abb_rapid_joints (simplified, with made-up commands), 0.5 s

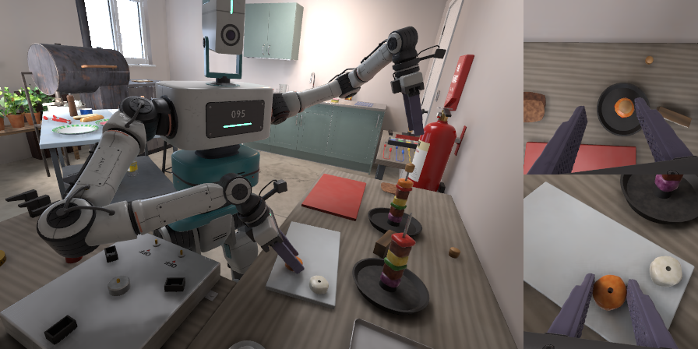R joints 54 42 -71 124 -129 63 21, 429 -16 32, 34 52 -79, 84 -55 0, 43. L joints 132 66 -99 96 90 -107 -121, 472 437 334, 32 20 -93, 54 -84 0, 65. Torso joints 372. Base. Camera 762 -461 490, -68 63 -39, 66 75 6
T_ROB_R: MoveAbsJ [54.0,41.7,-71.3,123.9,-128.6,62.9,21.0], v10, fine, tool0;
T_ROB_R: g_MoveTo 43.2;
T_ROB_L: MoveAbsJ [131.7,65.9,-98.9,96.0,89.8,-106.6,-121.3], v10, fine, tool0;
T_ROB_L: g_MoveTo 64.6;
Set_torso [372.4];
Set_base [0.0,0.0,0.0];

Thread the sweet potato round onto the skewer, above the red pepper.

T_ROB_R: MoveAbsJ [58.6,40.9,-68.3,125.4,-123.1,67.5,21.9], v50, fine, tool0;
T_ROB_R: g_MoveTo 40.8;
Set_base [-0.2,0.0,0.0];
